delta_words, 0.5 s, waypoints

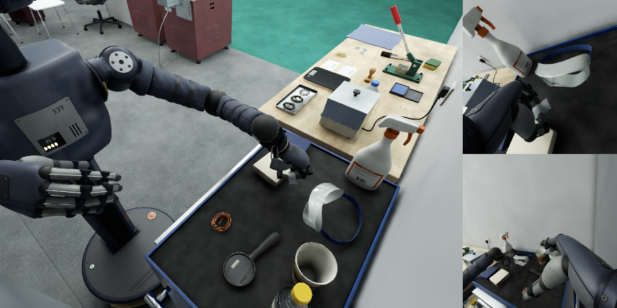R -222 328 258, 63 56 53, 76 -34 -55, 96, tips 15 -12 123, 21 106 124, 4 106 125, -13 107 122, -28 104 102. L 198 616 469, 0 100 0, -100 0 -2, 12, tips 18 -28 107, 17 -65 108, 6 -45 63, -10 -42 56, -22 -42 51. Camera 1630, 1 73 68, 100 -2 0

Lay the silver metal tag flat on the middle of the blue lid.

R away 1 tipaway 0 L right 30 away 110 tipaway 0 close 12t498497498i501506498m500500500r500499499l501501501
